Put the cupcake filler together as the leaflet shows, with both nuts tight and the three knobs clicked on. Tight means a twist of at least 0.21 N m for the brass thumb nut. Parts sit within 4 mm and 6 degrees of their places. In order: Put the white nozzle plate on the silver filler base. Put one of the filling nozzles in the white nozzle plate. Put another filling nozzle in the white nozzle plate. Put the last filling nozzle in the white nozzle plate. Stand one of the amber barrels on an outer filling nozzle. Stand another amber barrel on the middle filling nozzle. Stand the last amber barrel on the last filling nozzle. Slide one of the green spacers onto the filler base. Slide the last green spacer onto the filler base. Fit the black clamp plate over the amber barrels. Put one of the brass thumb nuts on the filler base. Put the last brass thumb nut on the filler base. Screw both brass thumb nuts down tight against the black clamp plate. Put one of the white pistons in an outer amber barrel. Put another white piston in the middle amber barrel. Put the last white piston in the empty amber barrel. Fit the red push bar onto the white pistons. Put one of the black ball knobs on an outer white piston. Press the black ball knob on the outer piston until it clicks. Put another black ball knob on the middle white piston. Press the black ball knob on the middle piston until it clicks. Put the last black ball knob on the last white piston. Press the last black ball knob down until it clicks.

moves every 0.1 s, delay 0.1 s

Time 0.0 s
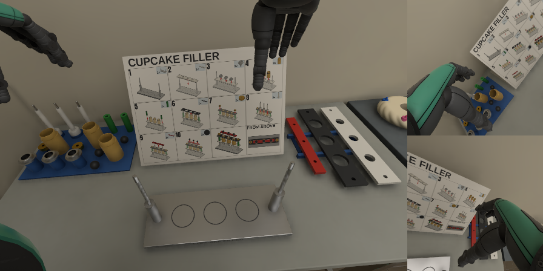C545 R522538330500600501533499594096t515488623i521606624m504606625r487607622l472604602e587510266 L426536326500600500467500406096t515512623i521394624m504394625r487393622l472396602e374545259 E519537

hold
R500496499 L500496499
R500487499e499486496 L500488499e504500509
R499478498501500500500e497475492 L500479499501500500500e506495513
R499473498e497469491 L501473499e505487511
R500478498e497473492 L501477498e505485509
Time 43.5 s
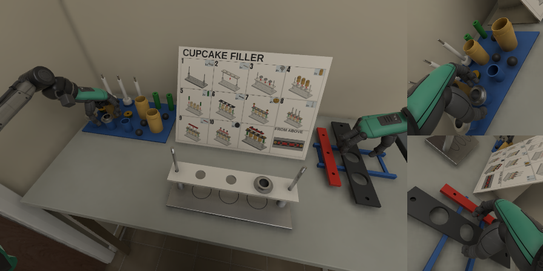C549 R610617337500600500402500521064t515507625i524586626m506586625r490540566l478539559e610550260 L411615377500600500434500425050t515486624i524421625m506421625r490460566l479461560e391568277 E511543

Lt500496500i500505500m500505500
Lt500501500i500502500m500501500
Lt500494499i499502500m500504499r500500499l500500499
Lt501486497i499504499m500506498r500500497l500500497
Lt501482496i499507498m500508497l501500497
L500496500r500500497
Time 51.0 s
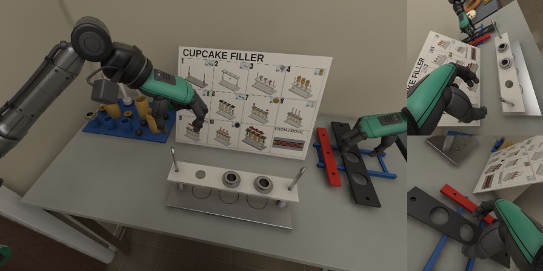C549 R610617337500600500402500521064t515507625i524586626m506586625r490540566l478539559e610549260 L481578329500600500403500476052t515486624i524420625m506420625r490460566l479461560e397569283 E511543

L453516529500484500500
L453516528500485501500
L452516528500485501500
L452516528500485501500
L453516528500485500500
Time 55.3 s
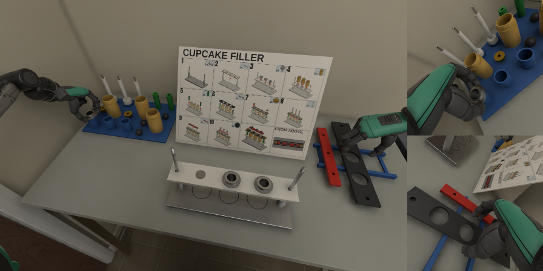C549 R610617337500600500402500521064t515507625i524586626m506586625r490540566l478539559e610549259 L395613380500600500464500407037t515480624i524428625m506427625r490460563l479461557e389568274 E511543

L508466494500502500500r500500497l500500498
L520471487500507500500r500500497l500500498
L531480479500511500500
L539484473499514499500m499509498r500499497l500499498
L543483470499515499500
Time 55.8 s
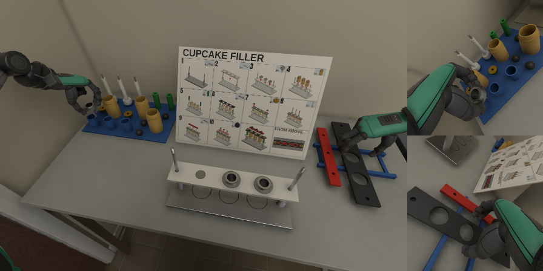C549 R610617337500600500402500521064t515507625i524586626m506586625r490540566l478539559e610549259 L405599373499600501454500411037t515480624i524428625m507428625r490460559l479460553e385564271 E511543

L545483469500515499500
L546483468500515499500r499499499l500499499
L546482468499516499500
L546482469499516500500
L546482469500515500500r500498499
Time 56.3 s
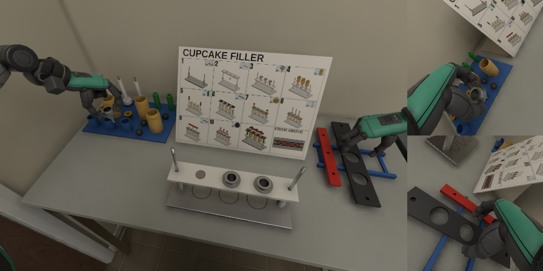C549 R610617337500600500402500521064t515507625i524586626m506586625r490540566l478539559e610549260 L429591357500600500431500428037t515480624i524428625m506428625r490458557l478459551e381561265 E511543

L546482469500515499500
L546482469499516499500
L546482470499516499500
L547481470500515499500
L547481469500515499500
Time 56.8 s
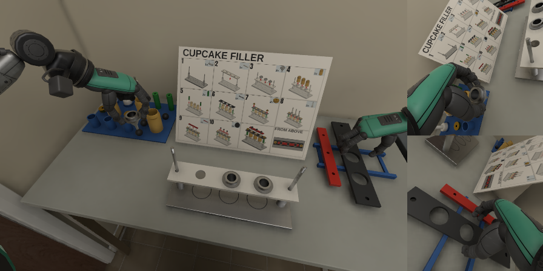C549 R610617337500600500402500521064t515507625i524586626m506586625r490540566l478539559e610549260 L453582341500600500414500449037t515480624i524428625m506428625r490457556l478459551e382562268 E511543

L546481469500515500500
L545482470500516500500
L544483471499516499500
L542485472499516499500
L536491475500516499500
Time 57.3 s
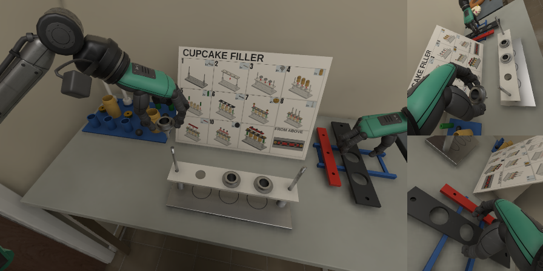C549 R610617337500600500402500521064t515507625i524586626m506586625r490540566l478539559e610549260 L477573325500600500403500476037t515480624i524428625m506428625r490457556l478459551e392566280 E511543

L530500479500516500500
L527515481500510500500
L525529483500504499500
L517540488
L508544494
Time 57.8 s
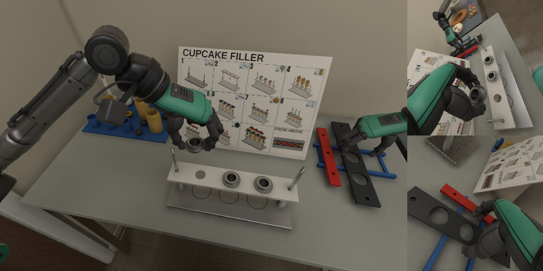C549 R610617337500600500402500521064t515507625i524586626m506586625r490540566l478539559e610549259 L492580315500600500400500494037t515480624i524428625m506428625r490457556l478459551e402571286 E511543

L502536498
L500523499
L499510500
hold
L500499500
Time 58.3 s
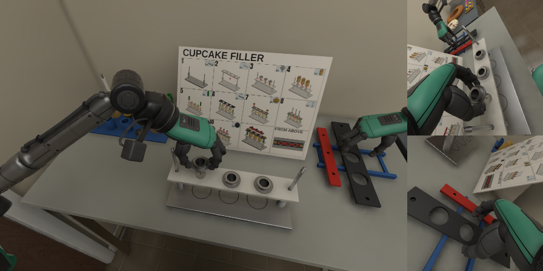C549 R610617337500600500402500521064t515507625i524586626m506586625r490540566l478539559e610549259 L493594314500600500400500494037t515480624i524428625m506428625r490457556l478459551e400576280 E511543

hold
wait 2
L500509498503500501500
L500518497505500502500
L500518497504500502500
L500513498
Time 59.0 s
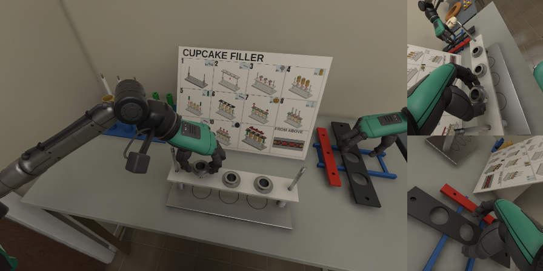C549 R610617337500600500402500521064t515507625i524586626m506586625r490540566l478539559e610549260 L493599314498600504400498494037t515480624i524428625m506428625r490457556l478459551e399577278 E511543

L500509499
L499506500
L499503500
L500501500
hold
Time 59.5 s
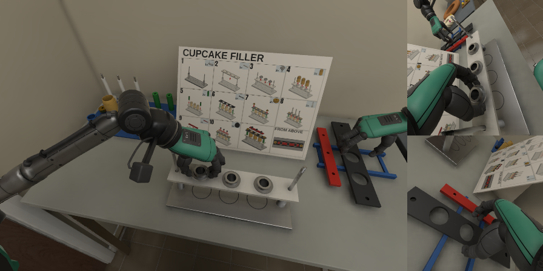C549 R610617337500600500402500521064t515507625i524586626m506586625r490540566l478539559e610549260 L493602314498600505400498494037t515480624i524428625m506428625r490457556l478459551e398577277 E511543

hold
Lt500491498i499504499m500504499
Lt500499500i500500501m500501500
Lt500501500i500499500m500499500
Lt500501500i500498500m500498500
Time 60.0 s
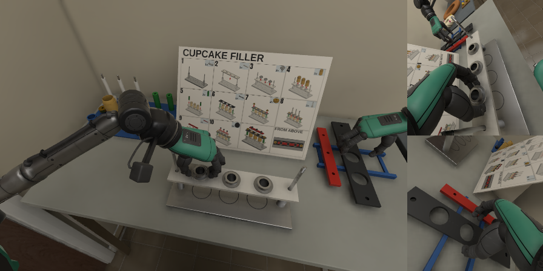C549 R610617337500600500402500521064t515507625i524586626m506586625r490540566l478539559e610550260 L493602314498600505400498494039t515482624i524428625m506428625r490457556l478459551e399577277 E511543

Lt500501500i500497500m500497500
Lt500502500i500496500m500497500
Lt501505500i500491500m500494500r500502504l500500502
Lt500504500i500490500r500501503l500501503
Lt500502500i500491501r500502507l501502506
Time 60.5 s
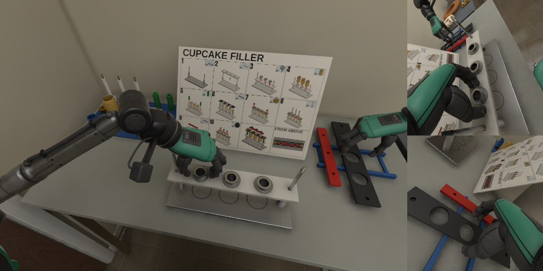C549 R610617337500600500402500521064t515507625i524586626m506586625r490540566l478539559e610549260 L493602314498600505400498494048t515486625i524423625m506422625r490458558l478459552e399577277 E511543

Li500493501r500500504
L500497500r500500504l500500503
L500491500r500500502l500500502
L500479500i500502500r500500502l500500502
L500466500i500504500m501500500
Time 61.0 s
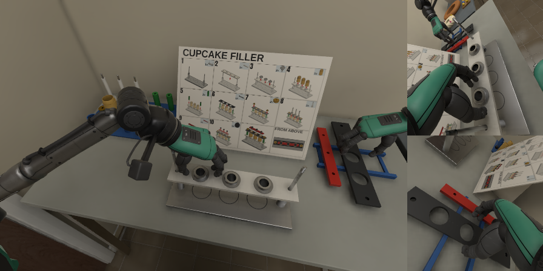C549 R610617337500600500402500521064t515507625i524586626m506586625r490540566l478539559e610549259 L493600314498600505400498494055t515487625i524415626m506420625r490459564l478461558e399577277 E511543

L499456501i500504500r500501501
L497450504r500501501
L493454511500499501500
L487465520499497500500i500501500
L481481529499493500500
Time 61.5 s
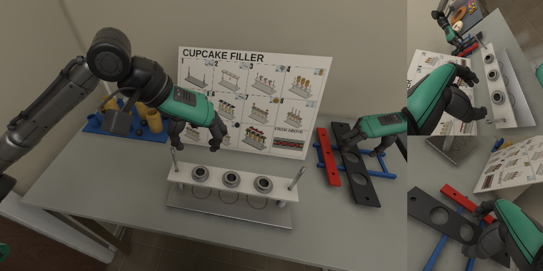C549 R610617337500600500402500521064t515507625i524586626m506586625r490540566l478539559e610549260 L491577317497600506400498492053t515487625i524419626m507420625r490460566l478461559e402571286 E511543

L476496536499488500500
L474508540499485499500
L473516541499486499500
L472520541500488499500
L472521542500488500500
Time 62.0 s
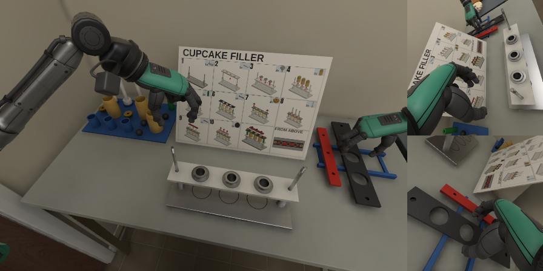C549 R610617337500600500402500521064t515507625i524586626m506586625r490540566l478539559e610549260 L478578336498600502404499471052t515487625i524420626m507420625r490460566l478461559e398568285 E511543

L472521542500488500500
L473521542500488500500
L472520542500488500500
L473520542500488499500
L474519539500488499500
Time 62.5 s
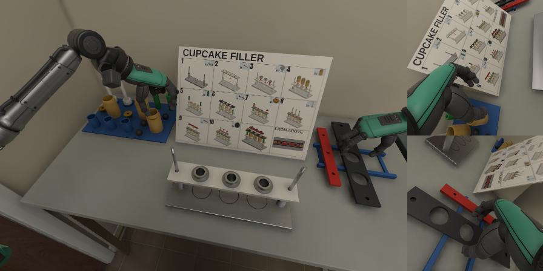C549 R610617337500600500402500521064t515507625i524586626m506586625r490540566l478539559e610549259 L463589358499600501413499451052t515487625i524420626m507420625r490460566l478461559e397568283 E511543

L477518535500487499500
L482520529500489500500
L487526522
L492527514
L497522506
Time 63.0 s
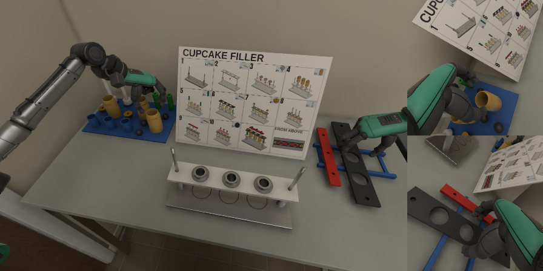C549 R610617337500600500402500521064t515507625i524586626m506586625r490540566l478539559e610549259 L453601374500600499422500438052t515487625i524420626m507420625r490460566l478461559e401570286 E511543

L499514501
hold
hold
hold
hold
L499506499t500502500i500498500m500497500
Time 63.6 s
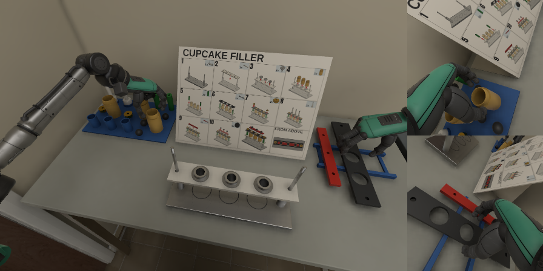C549 R610617337500600500402500521064t515507625i524586626m506586625r490540566l478539559e610549260 L452606375500600500422500438052t515487625i524420626m507420625r490460566l478461559e402572285 E511543

L497513499
L498516499
L499514500
L500508500
hold
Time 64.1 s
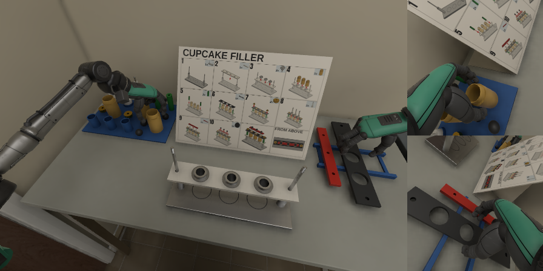C549 R610617337500600500402500521064t515507625i524586626m506586625r490540566l478539559e610549260 L452612375500600500422500438056t515488625i524418626m507417625r490460566l478461559e402574284 E511543

hold
Lt500497500i500502500m500503500
L500500500t500495500i500508500m500508500
Lt500495500i500510500m500510500
Lt500496500i500505500m500505500
Lt500496500i500502500m500503500
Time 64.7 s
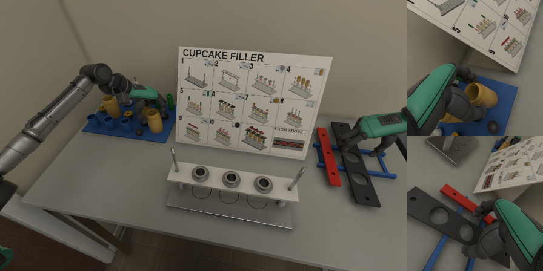C549 R610617337500600500402500521064t515507625i524586626m506586625r490540566l478539559e610549260 L452613375500600500422500438045t515485625i524424626m507424625r490460566l478461559e402574284 E511543

L500500499t500498500i500503500
Lt501492499i500507499m499505499r500500499l501500499
Lt501485497i499510498m499508498r500500497l501500497
L500499500t501483497i499510498
L500493500t501482497i499511498m500509498r500500497
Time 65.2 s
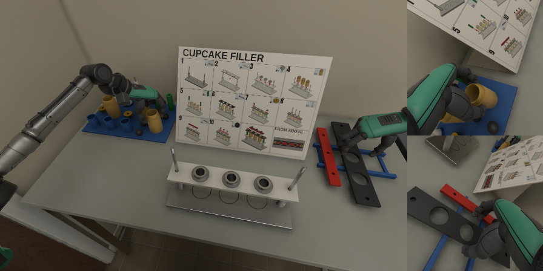C549 R610617337500600500402500521064t515507625i524586626m506586625r490540566l478539559e610549260 L452613374500600500422500438041t515483624i524427626m506427625r490460564l479461558e402574284 E511543

L501484499r500500497l501500498
L505470496t502483497l501499498
L511460490t502485497i499509498m500507498r500500497l500500498
L521460481500503500500t501487498i499508498m500506498l500500498
L531469472500506500500t501489499i499507499m500505499r500499497l500500498
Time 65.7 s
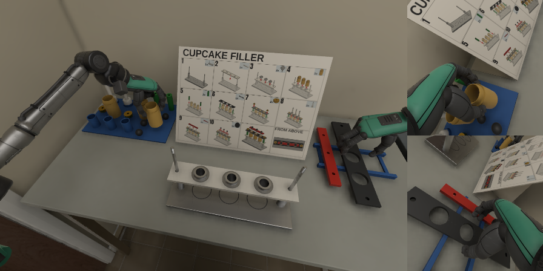C549 R610617337500600500402500521064t515507625i524586626m506586625r490540566l478539559e610549259 L454602373500600500422500438040t515483624i524428626m506428625r490460560l479460554e401571285 E511543

L539480466500507500500t501490499i499506499m500504499l500499498
L542487464499507499500
L543491463499507499500r499499499l500499499
L543491462500507499500t501490499i499505499l500499499
L542491462500507500500t501491499r500499499
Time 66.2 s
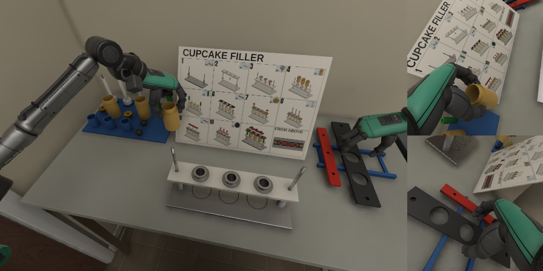C549 R610617337500600500402500521064t515507625i524586626m506586625r490540566l478539559e610549260 L474591356500600500415500447041t515483625i524428626m506428625r490459557l478459552e401572285 E511543

L542491462499507500500m500503499
L542491463499507500500r500499500
L542491463500507499500
L542491463500507499500t501489498i499506499m500504499
L542490463500507499500
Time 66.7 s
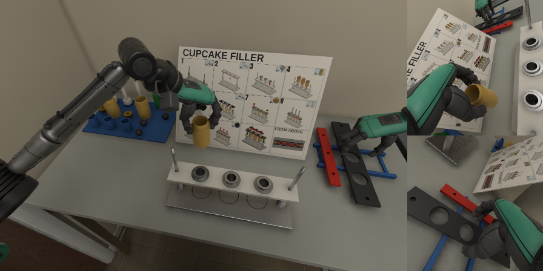C549 R610617337500600500402500521064t515507625i524586626m506586625r490540566l478539559e610549259 L496587336500600500409500458041t515484625i524428626m506428625r490458557l478458551e409575288 E511543

L542490463500507500500r500499499
L542491463500507500500t501488498i499507498m500505498
L542491464499507500500t501486498i499508498m500506498
L540492465499507499500
L533497470500506499500t501483497i499509498m500507498
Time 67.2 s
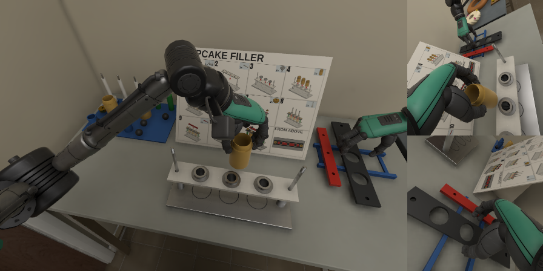C549 R610617337500600500402500521064t515507625i524586626m506586625r490540566l478539559e610549259 L518583317500600500405500470040t515483624i524428625m506428625r490457556l478458551e425578295 E511543

L524504477500504500500t501482497
L514510487500502500500
L506512495500501499500
L501509499
Lt501484497
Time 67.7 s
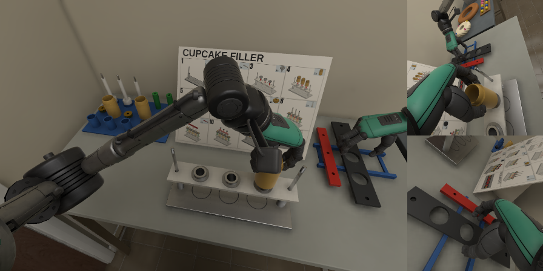C549 R610617337500600500402500521064t515507625i524586626m506586625r490540566l478539559e610549260 L530586307500600500403500476040t515483624i524428625m506428625r490457556l478458551e434580295 E511543

hold
hold
L501501500500500502500
L502503500501500503500
L502505500
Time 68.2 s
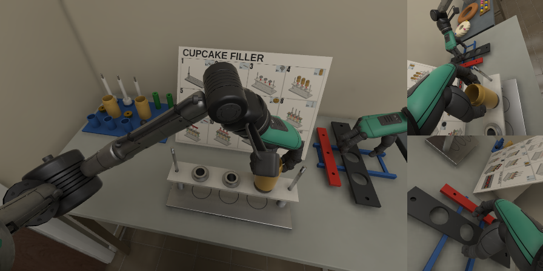C549 R610617337500600500402500521064t515507625i524586626m506586625r490540566l478539559e610549260 L530587307499600500403499476040t515483624i524428625m506428625r490457556l478458551e434580295 E511543

L501506500500500501500
L500505500
L500504500
hold
hold
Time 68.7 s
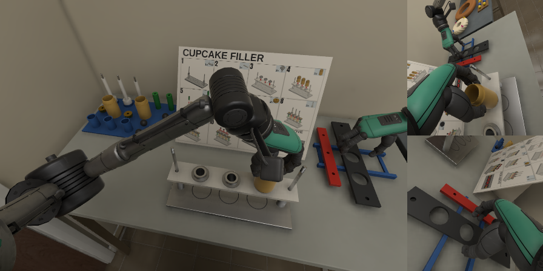C549 R610617337500600500402500521064t515507625i524586626m506586625r490540566l478539559e610549260 L531590307497600501403497476040t515483624i524428625m506428625r490457556l478458551e435580295 E511543

hold
L500500499t501492499i499504499m500503499
Lt500499500i500501500m500501500
Lt500501500i500499500m500499500
Lt500501500i500498500m500498500
Lt500502500i500498500m500497500
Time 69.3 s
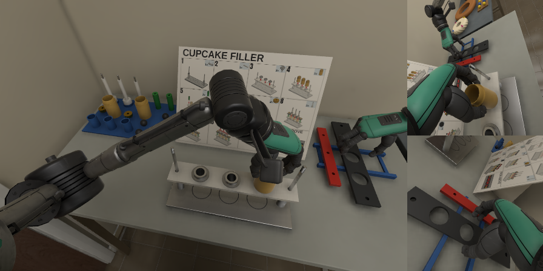C549 R610617337500600500402500521064t515507625i524586626m506586625r490540566l478539559e610549260 L531590307497600501403497476043t515485624i524427625m506427625r490457556l478458551e435580295 E511543

Lt500502500i500497500m500497500
Lt500506500i500492500m500492500r500502503l500500502
Lt500503500r500501503l500501503
Lr500502506l501503504
Ll501502505
L499495500l500500503
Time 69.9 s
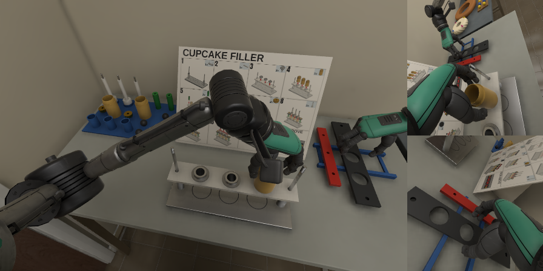C549 R610617337500600500402500521064t515507625i524586626m506586625r490540566l478539559e610549260 L531590307497600501403497476056t514489624i524418625m506418625r490458560l478460554e435580295 E511543

L499489500r500500502l500500503
L498477502r500500502
L494464506r500500502
L487461513500499500500r500500502l501500501
L479470520500497500500
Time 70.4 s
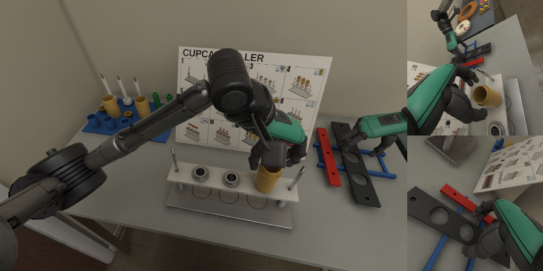C549 R610617337500600500402500521064t515507625i524586626m506586625r490540566l478539559e610549260 L529581308497600501403498476057t514489624i524418625m506418625r490459564l478461559e436577298 E511543

L474482524500492500500r500501501l500500501
L472493526500487500500
L469502529500484500500
L464508534500484500500
L460510537500485500500
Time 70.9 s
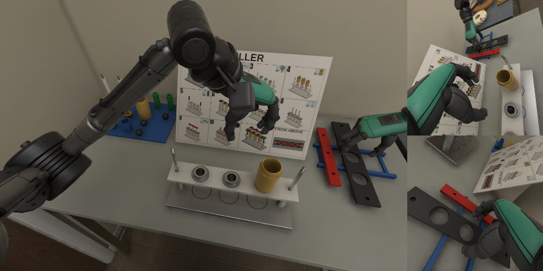C549 R610617337500600500402500521064t515507625i524586626m506586625r490540566l478539559e610549260 L516573321498600500408498460057t514489624i524418625m506418625r490460566l478461560e428573299 E511543

L458511539500485500500
L458510539500485500500
L458510539501485500500
L459511539501485500500
L459511539500485500500
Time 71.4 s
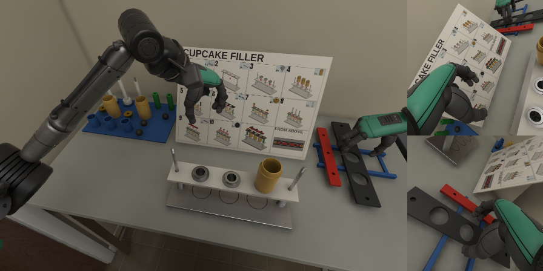C549 R610617337500600500402500521064t515507625i524586626m506586625r490540566l478539559e610549259 L494578341499600500423499436057t514489624i524418625m506418625r490460566l478461560e412573292 E511543

L458510539500485500500
L458510538501486500500
L459511538501486500500
L459511539500485500500
L458510539500485500500
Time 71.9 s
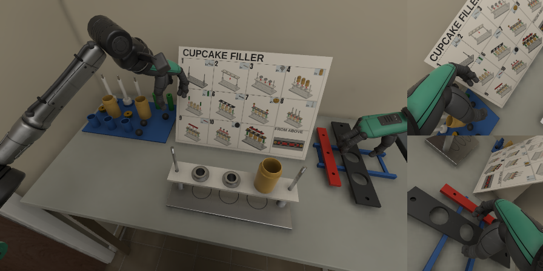C549 R610617337500600500402500521064t515507625i524586626m506586625r490540566l478539559e610549260 L472584361499600500442499418057t514489624i524418625m506418625r490460566l478461560e404571288 E511543

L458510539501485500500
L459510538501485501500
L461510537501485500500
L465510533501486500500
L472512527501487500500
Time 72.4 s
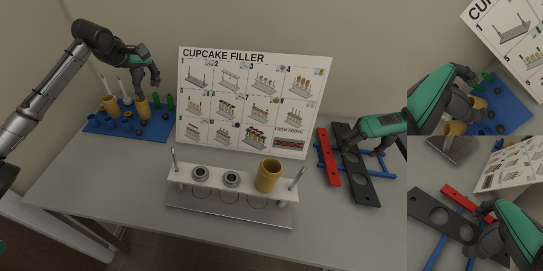C549 R610617337500600500402500521064t515507625i524586626m506586625r490540566l478539559e610549259 L450589381500600499467499406057t514489624i524418625m506418625r490460566l478461560e404569289 E511543

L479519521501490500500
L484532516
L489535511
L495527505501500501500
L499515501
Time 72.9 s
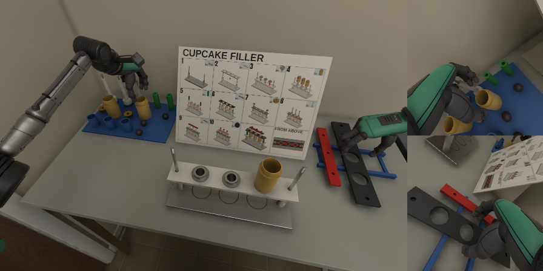C549 R610617337500600500402500521064t515507625i524586626m506586625r490540566l478539559e610549259 L439602392500600499480500402057t514489624i524418625m506418625r490460566l478461560e407571290 E511543

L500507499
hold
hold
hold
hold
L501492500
